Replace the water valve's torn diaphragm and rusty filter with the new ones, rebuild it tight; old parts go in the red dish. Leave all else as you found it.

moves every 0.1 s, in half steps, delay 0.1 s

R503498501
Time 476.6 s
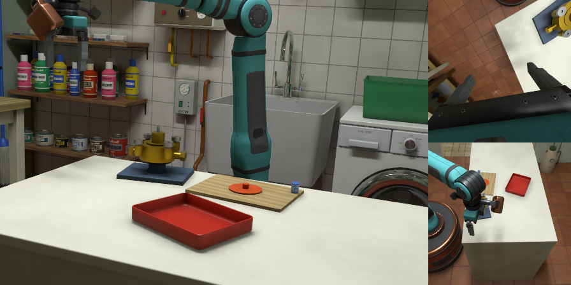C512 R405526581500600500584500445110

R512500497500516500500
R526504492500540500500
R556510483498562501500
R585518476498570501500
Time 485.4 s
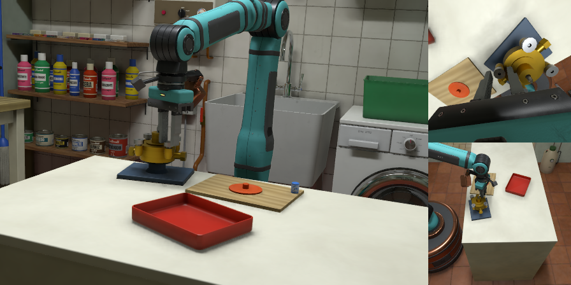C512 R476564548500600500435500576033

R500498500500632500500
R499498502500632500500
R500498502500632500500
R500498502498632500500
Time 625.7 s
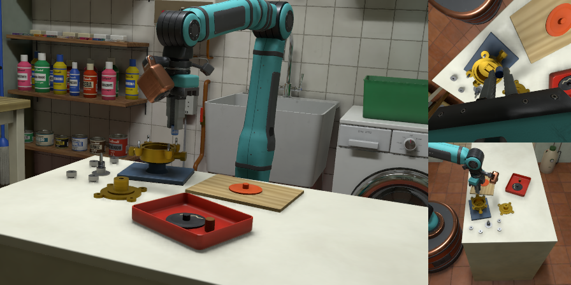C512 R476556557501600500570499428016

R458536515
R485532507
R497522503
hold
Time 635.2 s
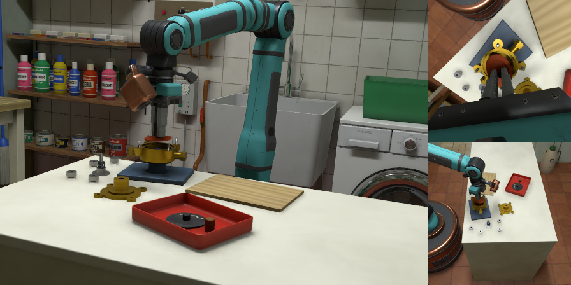C512 R468562559500600500570500428009

R501528501
R501522501
R501512501
hold
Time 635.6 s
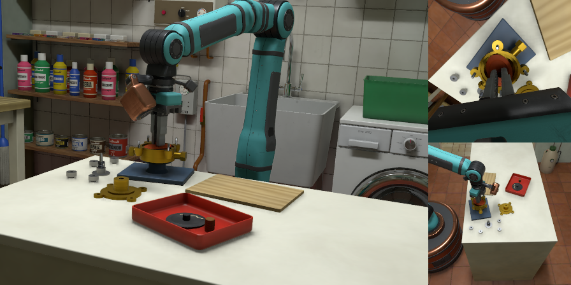C512 R468567559500600500570500428009

hold
R501498501
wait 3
R501498501500500500515
hold
hold
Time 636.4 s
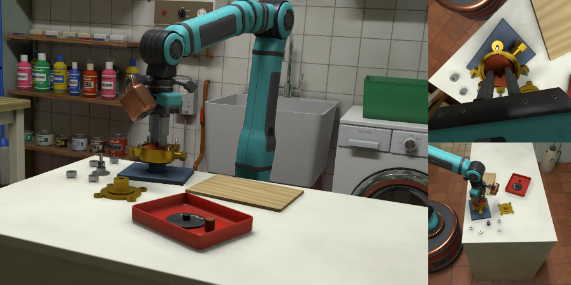C512 R468567559500600500570500428024

hold
R500492503
R500482503
R493468502
R475456498
R446458495
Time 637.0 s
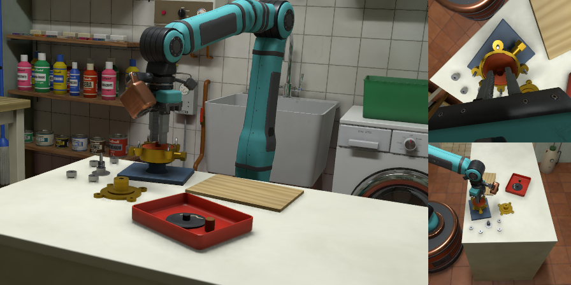C512 R468565559500600500570500428024

R409472493
R385488492
R370496491
R378508491
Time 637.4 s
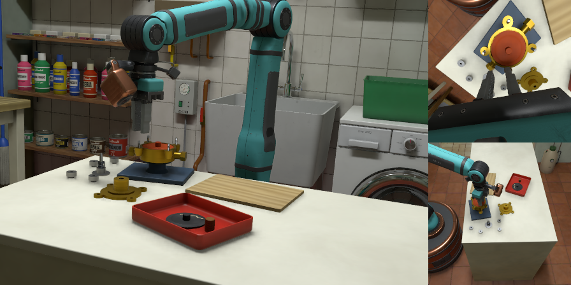C512 R455560558500600500570500428024

R402530495
R433548497
R465550499
R486538500
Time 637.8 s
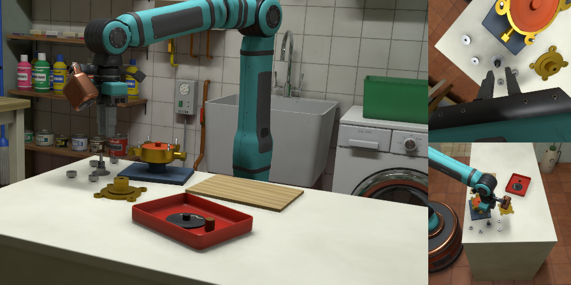C512 R436564556501600500570500428024

R499522501
hold
hold
hold
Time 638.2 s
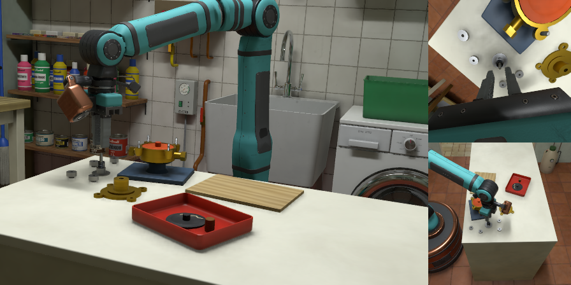C512 R434569556500600500570500428024

R503514500
R503532500
R501544501
R500542500
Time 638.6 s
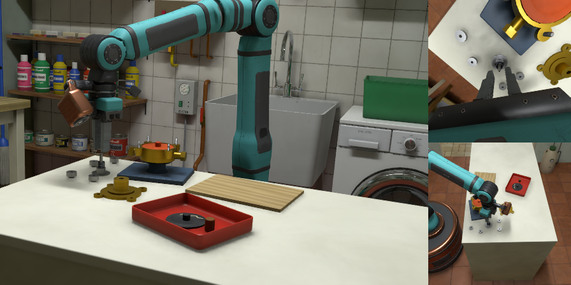C512 R434573556500600500570500428024

R501526501
hold
R501500501
hold
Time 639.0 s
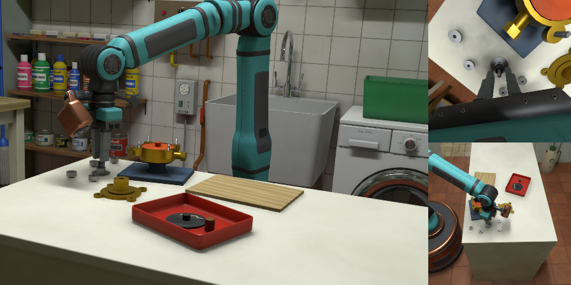C512 R434578556500600500570500428024

hold
R501498501500500500476
hold
hold
hold
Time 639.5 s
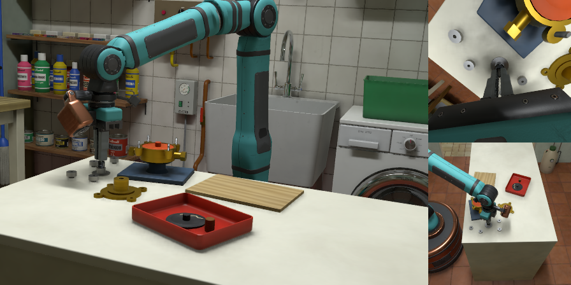C512 R434578556500600500570500428006

R501490501
R501476501
R503452500
R506424500
R513398501
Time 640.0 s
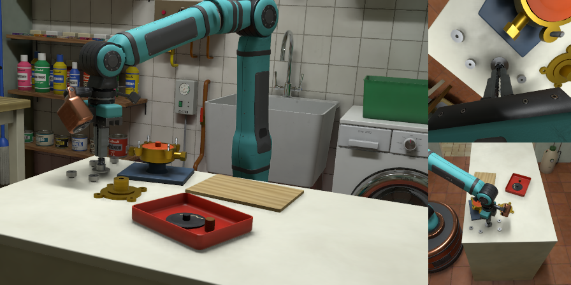C512 R434576556500600500570500428006

R523380502
R543390505
R565422508
R592456509
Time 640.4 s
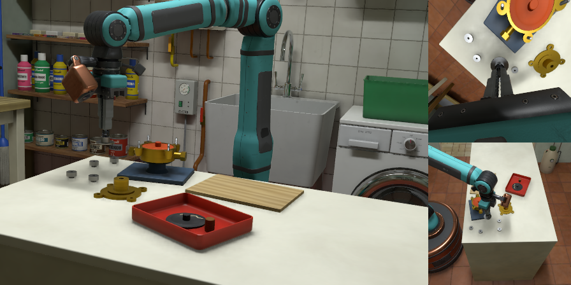C512 R436558556500600500570500428006

R615480511
R623492511
R618498511
R592504509
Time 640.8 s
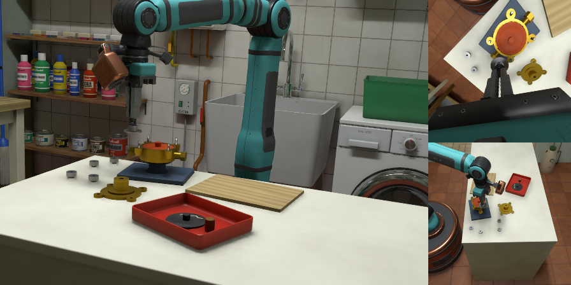C512 R456550558499600500570501428006

R558512506
R528514503
hold
hold
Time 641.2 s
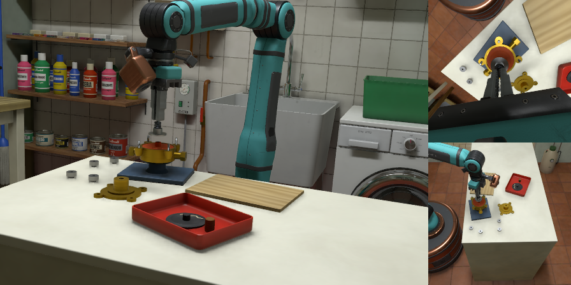C512 R468552559500600500570500428006

hold
R500508503
R501518501
R501526501
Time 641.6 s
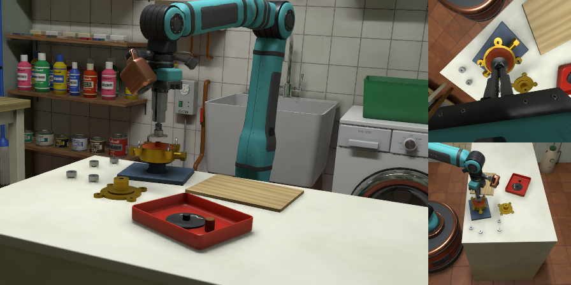C512 R468553559500600500570500428006

R501524501
R501522501
R501518501
R501510501
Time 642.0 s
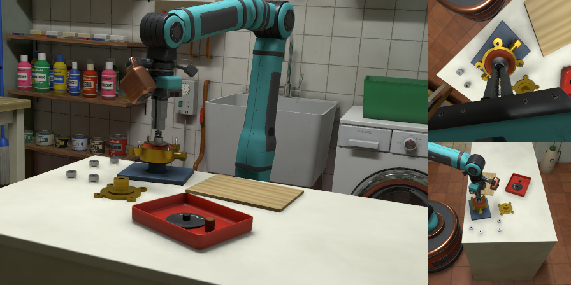C512 R468558559500600500570500428006

hold
hold
R500500503500500500540
R500500503500500500540
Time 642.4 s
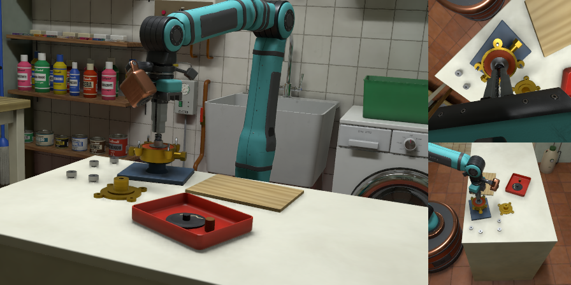C512 R468559559500600500570500428006

R501500501500500500536
R501498501
R501494501
R501482501
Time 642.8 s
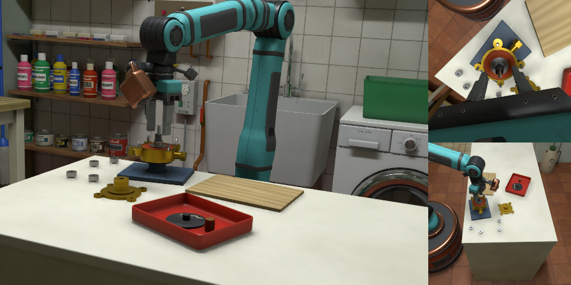C512 R468560559500600500570500428051

R499466499
R496452485
R487450465
R473464430
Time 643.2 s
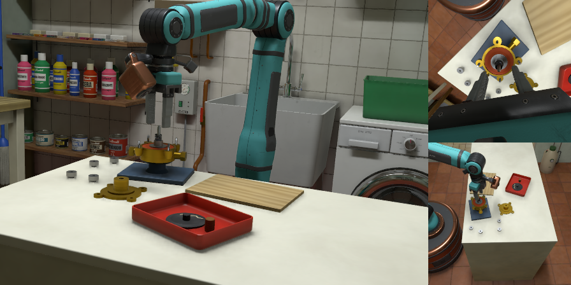C512 R468554557500600500570500428051

R460482397
R451496372
R450506365
R453532374
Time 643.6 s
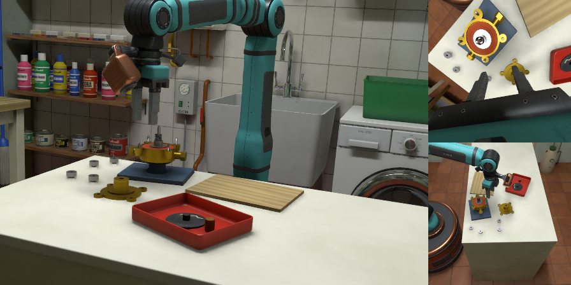C512 R461551539500600501570500428051

R458562390
R472592423
R484604454
R494590480
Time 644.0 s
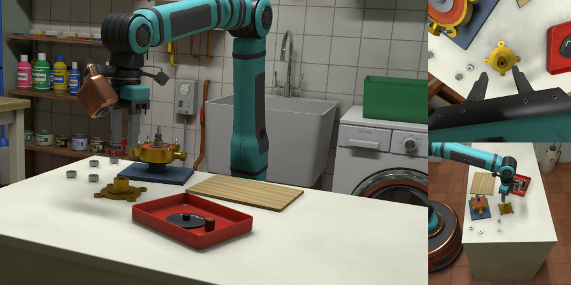C512 R454563520500600501570500428051

R497566494
R500534500
hold
hold
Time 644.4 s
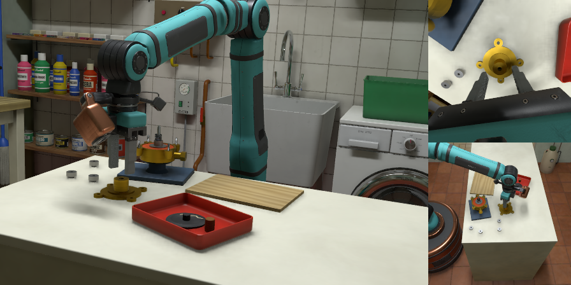C512 R453574519500600501570500428051

hold
hold
R500506500
R500516500
R500532500
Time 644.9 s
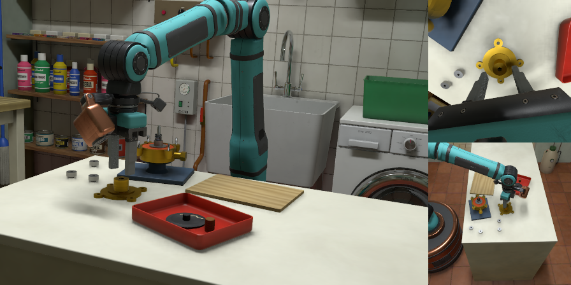C512 R453575519500600500570500428051

R501540501
R500536503
R500526503
R500514503
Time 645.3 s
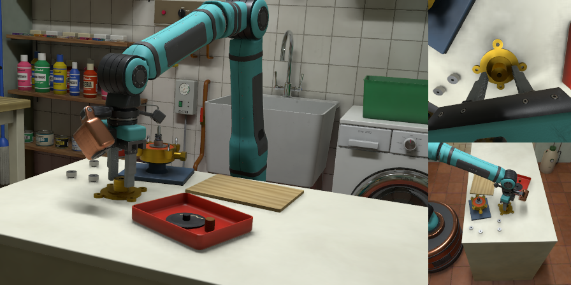C512 R453581519500600500570500428051

hold
R501500501
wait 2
R501496501499500501460
R501498501499500501460
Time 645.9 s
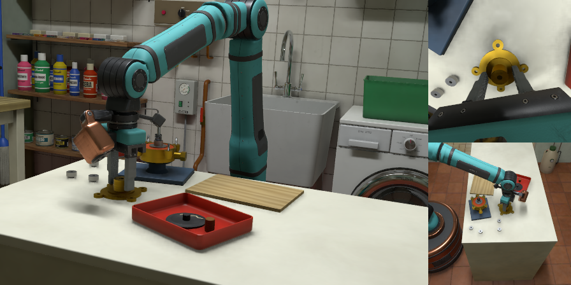C512 R453583519500600500570500428051

R501498501500500500460
R501498501500500500468
hold
hold
R499490501
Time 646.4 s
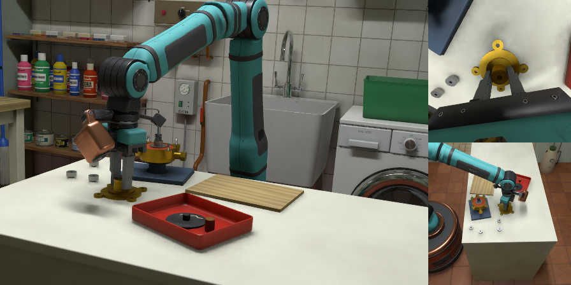C512 R453583519500600500570500428032

R499474501
R500444503
R503410503
R506378508
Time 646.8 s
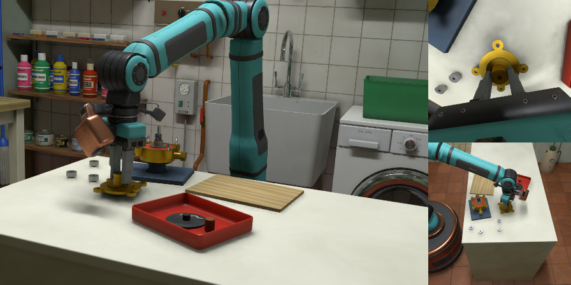C512 R453578519500600500570500428032

R506358514
R510362527
R515380539
R525416563
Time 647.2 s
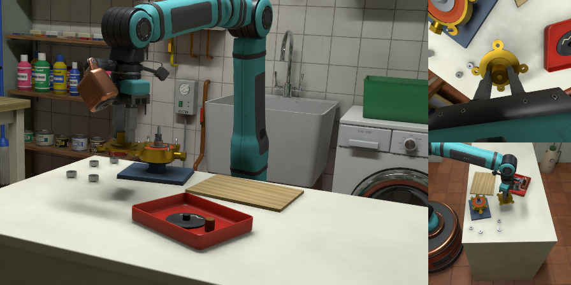C512 R454555522500600500570500428032

R535454590
R544482616
R551494631
R549496630
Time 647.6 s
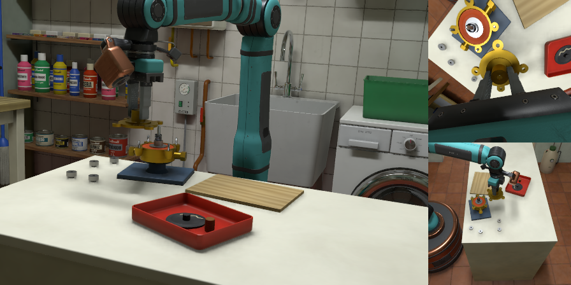C512 R460547538500600500570500428032

R546496618
R533502589
R522510555
R509514525
